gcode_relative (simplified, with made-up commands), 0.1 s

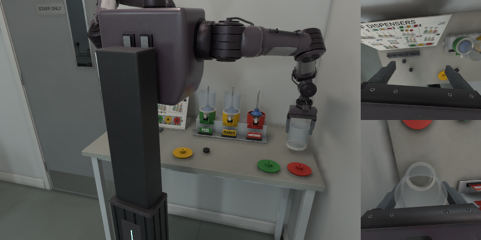R 549 -463 969, 0 0 -100, -18 98 0, 91. L 559 246 1261, 0 0 -100, 0 -100 0, 110. Base. Camera -650 -433 1491, 82 41 -39, 44 -90 -2

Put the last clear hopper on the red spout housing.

T1 G91 G1 X2.3 Y7.5 Z21.9 A0.0 B-0.1 C1.1 S85.7
